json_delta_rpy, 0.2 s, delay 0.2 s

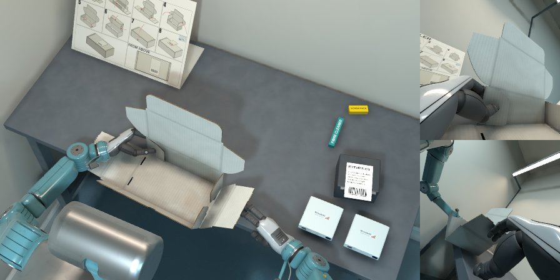R 504 -132 868, 20 74 -64, 22 60 77, 64, tips 15 8 124, 21 86 126, 4 86 125. L 580 241 846, 24 -92 -31, -89 -7 -45, 0, tips 23 -46 121, 21 -62 126, 4 -55 124. Base. Camera -143 -414 2454, 44 28 -85, 51 -86 -1

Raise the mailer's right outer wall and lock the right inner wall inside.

{"right": {"position": {"x": -14.0, "y": 8.9, "z": 6.4}, "rotation": {"roll": -0.6, "pitch": 2.3, "yaw": -5.0}}, "left": {"position": {"x": -0.8, "y": 0.1, "z": -1.8}, "rotation": {"roll": 1.4, "pitch": -1.6, "yaw": -0.1}}}
